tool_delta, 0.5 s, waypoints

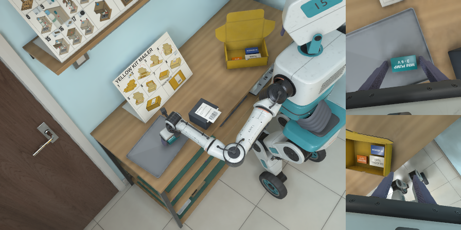R 438 1219 1259, -17 98 0, 98 17 -1, 59. L -220 1379 766, -19 96 21, 75 0 66, 94. Base. Camera 1400, -13 83 54, 99 15 0

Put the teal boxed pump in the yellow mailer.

R500500500 L500500500500500499468 B500500500
